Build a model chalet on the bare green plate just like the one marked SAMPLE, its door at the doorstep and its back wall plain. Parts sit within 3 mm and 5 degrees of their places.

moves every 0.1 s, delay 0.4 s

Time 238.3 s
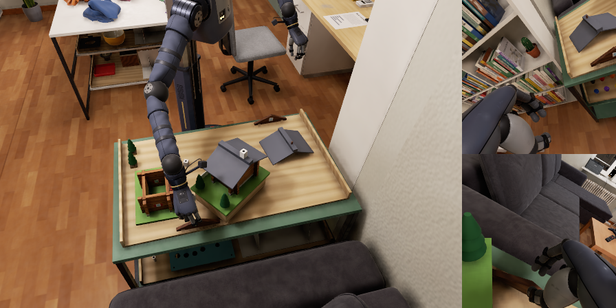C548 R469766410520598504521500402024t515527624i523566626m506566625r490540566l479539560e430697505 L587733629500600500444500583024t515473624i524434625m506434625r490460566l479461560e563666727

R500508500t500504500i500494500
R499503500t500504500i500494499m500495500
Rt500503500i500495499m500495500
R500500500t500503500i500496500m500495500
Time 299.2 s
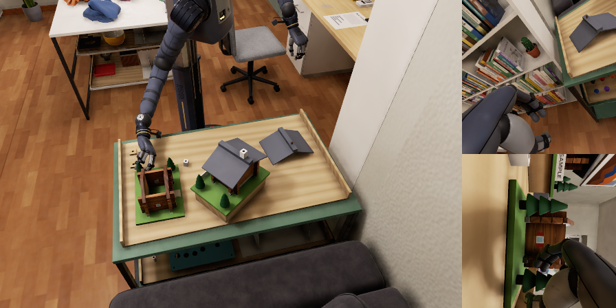C548 R405772473458556428575476438042t515518624i524575625m506575625r490540565l478539559e423718592 L587733628500600500444500583024t515473624i524434625m506434625r490460566l479461560e563666727

R515480503e487486508
R526482498
R539482495t500502500i500498500m500498500
R551483498501499500500t500504500i500499500m500499500e472482486
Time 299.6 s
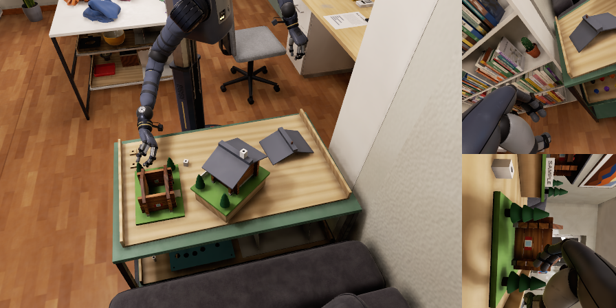C548 R408764478458556428575476438042t515518624i524575625m506575625r490540566l479539560e417712598 L587733629500600500444500583024t515473624i524434625m506434625r490460566l479461560e563666727

R558485504502497499500t500501500e464477476
R561488510504494498500t500504500i500499500m500498500e465478469
R561491514507492498500t501511498i499495499m500494499r500500498l500500498
R561494516509490499500t500501500i500500501m501500500r500500501l500499500
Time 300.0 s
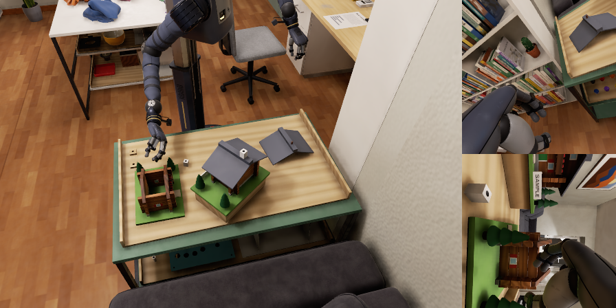C548 R422756477458556428575476438041t515519624i524574625m506575625r490540566l479539560e410706600 L587733628500600500444500583024t515473624i524434625m506434625r490460566l479461560e563666727

R560497517510489500500t500507499i500496500m500497499r500500499l500500499
R560499518512489502500t499495501i501501501m500501501r500500501l500500501e494503452
R561500519513488504500e502508445
R561501519513487505500e510512440
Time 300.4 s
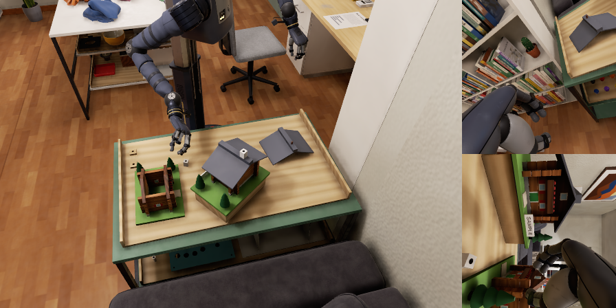C548 R448751482466562429580479443030t516526624i523571625m506571625r490540565l479539559e396697587 L587733629500600500444500583024t515473624i524434625m506434625r490460566l479461560e563666727

R560502519513486505500e519516439
R560504519513486504500e527517441
R560504519514485503500e534515444
R559505517515484501500e537512448
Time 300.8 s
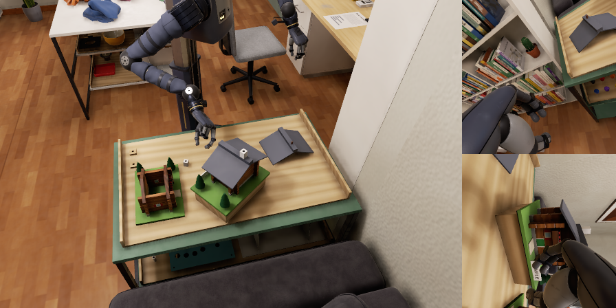C548 R475751490475573436589492455033t515523624i524571626m506572625r490540566l479539560e394699567 L587733629500600500444500583024t515473624i524434625m506434625r490460566l479461560e563666727

R560505516517483499500e539509452
R560505515518483497500e542507456
R561505513519483496500e544504461
R562505512519483496500e548504466
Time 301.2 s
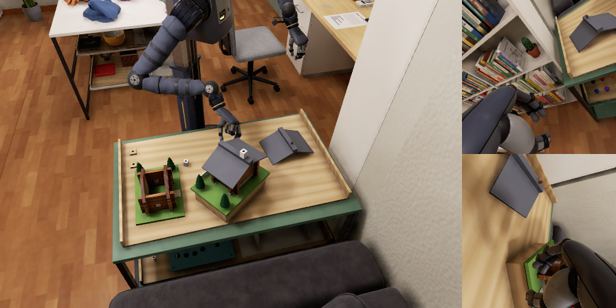C548 R501754499483583447597504475035t515522624i524572626m506572626r490540566l479539560e405706542 L587733629500600500444500583024t515473624i524434625m506434625r490460566l479461560e563666727

R563504510519484496500e552504472
R562505509518485497500e557506480
R561505508517486499500e560506487
R554505507514488501500e558505494
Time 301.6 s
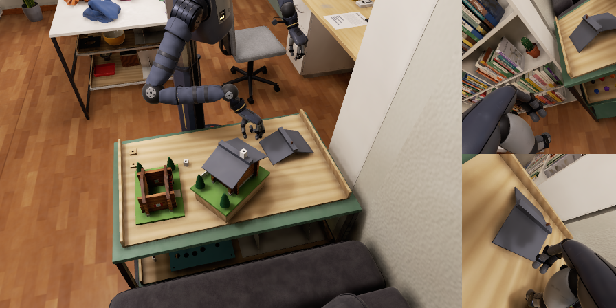C548 R527757506496594467600505502035t515522624i524572626m506572626r490540566l479539560e423709523 L587733628500600500444500583024t515473624i524434625m506434625r490460566l479461560e563666727

R545504506510490501500
R533504506507493501500
R522504504504496500500
R512502502
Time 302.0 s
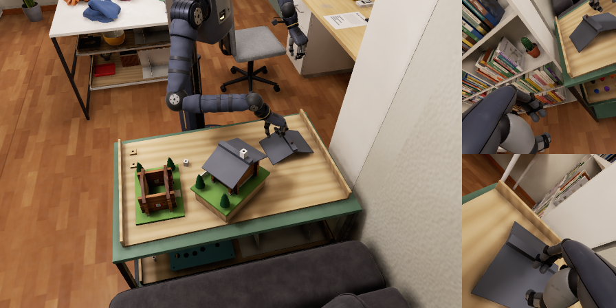C548 R550759510502599489597501523035t515522624i524572626m506572626r490540566l479539560e448712513 L587733628500600500444500583024t515473624i524434625m506434625r490460566l479461560e563666727

R504500501500500500500
R501500500
hold
hold
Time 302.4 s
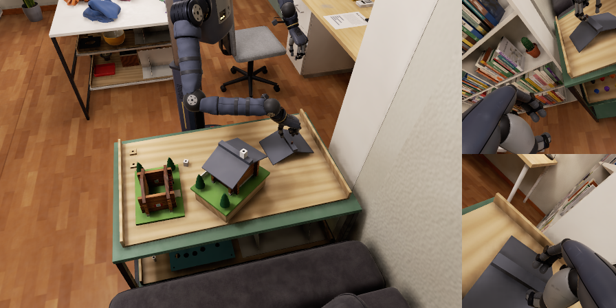C548 R566761513500600500594500534035t515522624i524572626m506572626r490540566l479539560e465712513 L587733629500600500444500583024t515473624i524434625m506434625r490460566l479461560e563666727

R500504501
R501510502500500499500
R501513502
R500514500t500503500i500496500m500497500
R500511500t500505500i500493500m500494500
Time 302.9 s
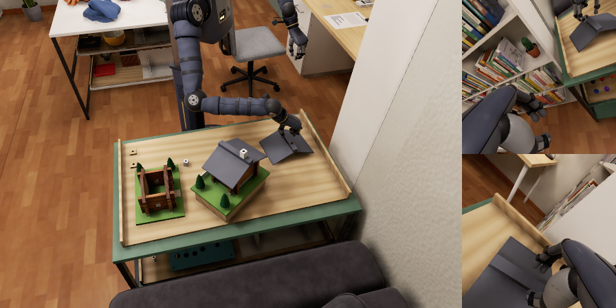C548 R566761513500600500594500534035t515522624i524572626m506572626r490540566l479539560e467712513 L587733628500600500444500583024t515473624i524434625m506434625r490460566l479461560e563666727

R500507500t500505500
R500503500t500505500i500493500m500494500
Rt500504500i500493500m500494500
Rt500504500i500493500m500494500
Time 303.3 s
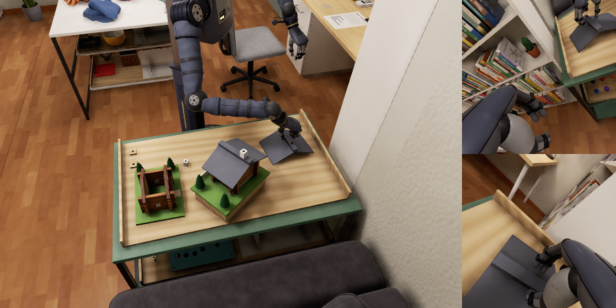C548 R567766513500600500594500534034t515522624i524571626m506571626r490540566l479539560e467714515 L587733629500600500444500583024t515473624i524434625m506434625r490460566l479461560e563666727

Rt500499500i499498499m500497500
Rt501509498i498494498m500496498r500500499l500500499
R499501500t502521493i498490496m500492495r500500497l500500497
Rt503530488i498485494m499488493l501500497
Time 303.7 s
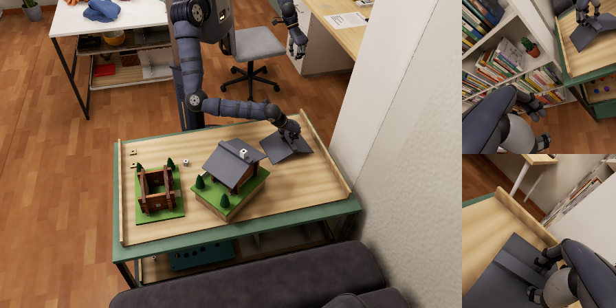C548 R567768513501600500594499534020t515528624i524563626m506564626r490540566l479539560e467714515 L587733629500600500444500583024t515473624i524434625m506434625r490460566l479461560e563666727

Rt503529489m499488494r500500497
R500496500i497484494r500500497l501501498
R500487500l501500498
R498476498500502500500r500500497l500500498
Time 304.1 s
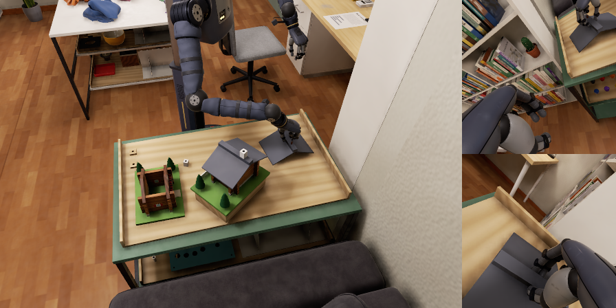C548 R567768513501600500594500534017t515529624i524561626m506561625r490540564l479539558e467714515 L587733629500600500444500583024t515473624i524434625m506434625r490460566l479461560e563666727

R493463495500505500500r500500497l500500498
R485454492500508500500
R478446488501511499500r500501498l500501498
R472443485501513499500
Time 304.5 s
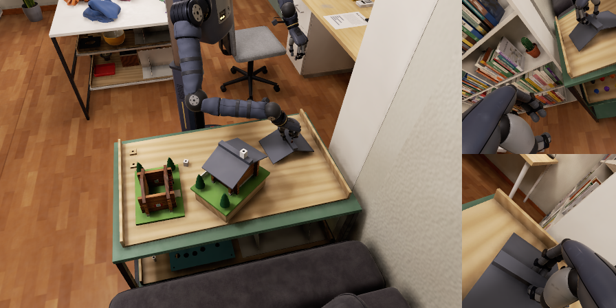C548 R567765513500600500594500534016t515530624i524561626m506561625r490540561l479540555e467714515 L587733628500600500444500583024t515473624i524434625m506434625r490460566l479461560e563666727

R468443483500514500500
R464446482500514500500r499501499l500501499e469480485
R461448480501515500500e466479487
R458452479501516500500e463476489
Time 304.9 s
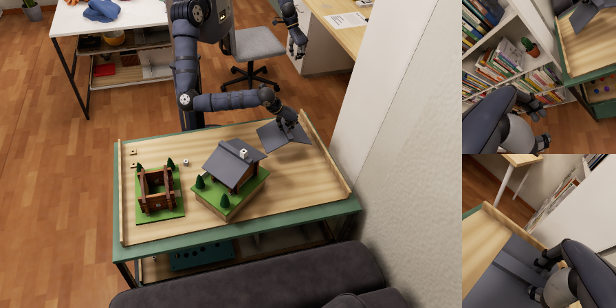C548 R559744509502600500598498521016t515530624i524561626m506561625r491540558l479540553e459709509 L587733628500600500444500583024t515473624i524434625m506434625r490460566l479461560e563666727

R455455477501517499500r500501499l500501499e461476494
R452459475501518499500e460481501
R449465472500519500500e463492510
R447472471500519500500
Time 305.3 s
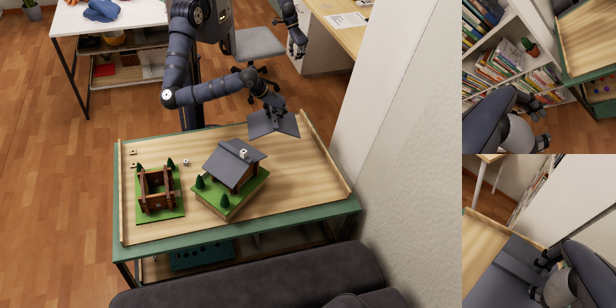C548 R543721501503600500600497499016t514530624i524561626m506561625r490541557l478541552e445701503 L587733628500600500444500583024t515473624i524434625m506434625r490460566l479461560e563666727

R445479469500520500500
R442486467500521500500
R440493467501521501500
R440500467501521501500
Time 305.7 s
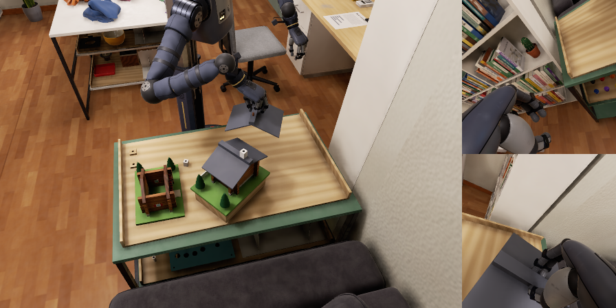C548 R525707491504600499597496475016t514530624i524561626m506561625r490542556l478542551e428694504 L587733628500600500444500583024t515473624i524434625m506434625r490460566l479461560e563666727

R441507467500521502500
R440513468500521502500
R441518469501520502500
R441522471501519502500
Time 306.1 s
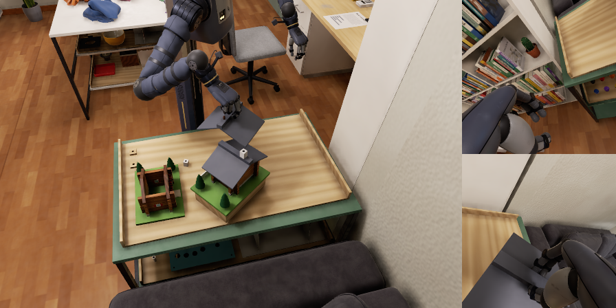C548 R501700478505600499585495448016t514530624i524561626m506561625r490542556l478542551e418699515 L587733629500600500444500583024t515473624i524434625m506434625r490460566l479461560e563666727

R442526472501518502500
R443530473501517502500
R445534475501516502500
R446536477500516501500
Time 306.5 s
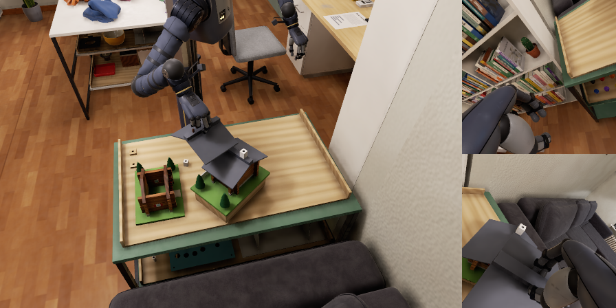C548 R473706464503600498563497422016t514530624i524561626m506561625r490542556l478542551e412705528 L587733629500600500444500583024t515473624i524434625m506434625r490460566l479461560e563666727

R448538478500516501500
R453537481500515501500
R461534484500513501500
R470529488500510501500
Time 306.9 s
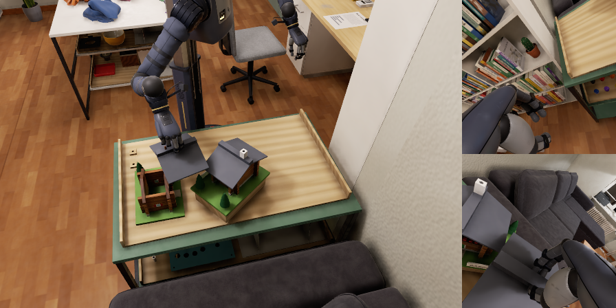C548 R449718453501600500542499409016t514530624i524561626m506561625r490542556l478542551e409708537 L587733628500600500444500583024t515473624i524434625m506434625r490460566l479461560e563666727

R480522492500506501500
R488515495500503501500
R495507498
R498502500
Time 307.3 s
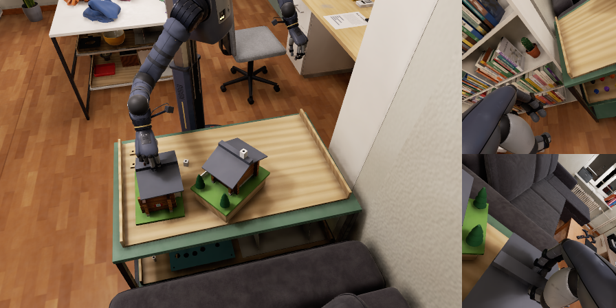C548 R431733445501600500523500403016t514530624i524561626m506561625r490542556l478542551e410710542 L587733628500600500444500583024t515473624i524434625m506434625r490460566l479461560e563666727

hold
hold
R501501500500501499500
R501504500
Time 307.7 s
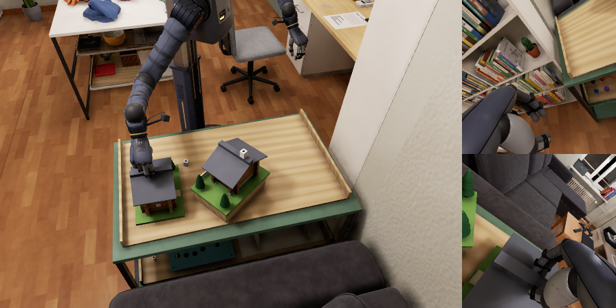C548 R426738443500600500519500402016t514530624i524561626m506561625r490542556l478542551e411711542 L587733628500600500444500583024t515473624i524434625m506434625r490460566l479461560e563666727

R501507500500501499500
R500508500
R500509500
R500509501t503522493i498489497m500491497r500501500
R500507501t501508498i499496499m500497499
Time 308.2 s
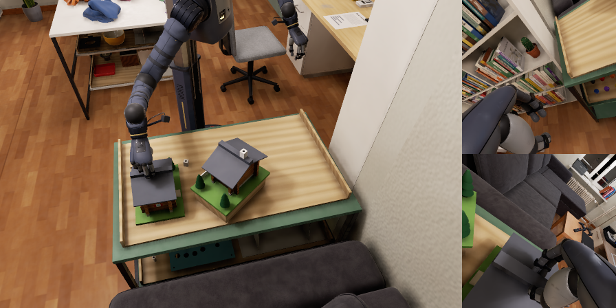C548 R427739443501600500518500402016t514530624i524561626m506561625r490542556l478542551e411712543 L587733628500600500444500583024t515473624i524434625m506434625r490460566l479461560e563666727

R500505500t500499500i500501500m500501500r500499500
Rt500498500i500502500m500502500r500499500
Rt500497500i500503500m500503500
R500501500t500496500i500504500m500504500
